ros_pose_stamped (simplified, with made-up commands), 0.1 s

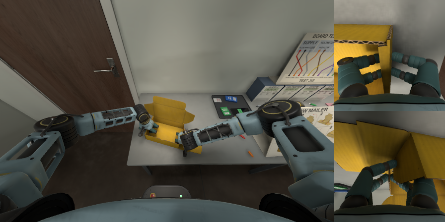R 429 -105 796, 47 -4 -88, 10 99 1, 0, tips 19 8 121, 19 21 130, -19 7 124, -19 -7 124. L 487 114 783, 8 -10 -99, 29 95 -7, 3, tips 19 9 107, 19 -11 106, -19 -11 106, -19 9 107. Base. Head 0 52. Camera 127 1 1454, 62 0 -79, 0 -100 0
right_pose: {position: {x: 0.4287, y: -0.1050, z: 0.7956}, orientation: {x: 0.050, y: 0.969, z: -0.008, w: 0.243}}
right_gripper: {position: 0.0000}
right_thumb: {thumb_x: 0.0185, thumb_y: 0.0084, thumb_z: 0.1212}
right_index: {index_x: 0.0186, index_y: 0.0208, index_z: 0.1297}
right_middle: {middle_x: -0.0186, middle_y: 0.0068, middle_z: 0.1242}
right_ring: {ring_x: -0.0186, ring_y: -0.0071, ring_z: 0.1244}
left_pose: {position: {x: 0.4874, y: 0.1145, z: 0.7833}, orientation: {x: 0.146, y: 0.987, z: -0.042, w: 0.047}}
left_gripper: {position: 0.0033}
left_thumb: {thumb_x: 0.0186, thumb_y: 0.0088, thumb_z: 0.1069}
left_index: {index_x: 0.0186, index_y: -0.0107, index_z: 0.1055}
left_middle: {middle_x: -0.0186, middle_y: -0.0107, middle_z: 0.1064}
left_ring: {ring_x: -0.0186, ring_y: 0.0086, ring_z: 0.1074}
base: {forward: 0.0000, left: 0.0000, turn_left: 0.000}
head: {pan: 0.001, tilt: 0.906}

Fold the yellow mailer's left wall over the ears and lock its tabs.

right_pose: {position: {x: 0.4293, y: -0.1065, z: 0.7902}, orientation: {x: 0.048, y: 0.968, z: -0.015, w: 0.244}}
right_thumb: {thumb_x: 0.0184, thumb_y: 0.0188, thumb_z: 0.1132}
right_index: {index_x: 0.0186, index_y: -0.0004, index_z: 0.1217}
right_middle: {middle_x: -0.0186, middle_y: -0.0030, middle_z: 0.1192}
right_ring: {ring_x: -0.0186, ring_y: 0.0029, ring_z: 0.1191}
left_pose: {position: {x: 0.4886, y: 0.1165, z: 0.7835}, orientation: {x: 0.150, y: 0.987, z: 0.026, w: 0.059}}
left_gripper: {position: 0.0000}
left_thumb: {thumb_x: 0.0185, thumb_y: 0.0007, thumb_z: 0.1002}
left_index: {index_x: 0.0186, index_y: -0.0007, index_z: 0.0978}
left_middle: {middle_x: -0.0186, middle_y: 0.0012, middle_z: 0.0974}
left_ring: {ring_x: -0.0186, ring_y: -0.0040, ring_z: 0.0968}
base: {forward: 0.0000, left: -0.0001, turn_left: 0.000}
head: {pan: 0.003, tilt: 0.906}
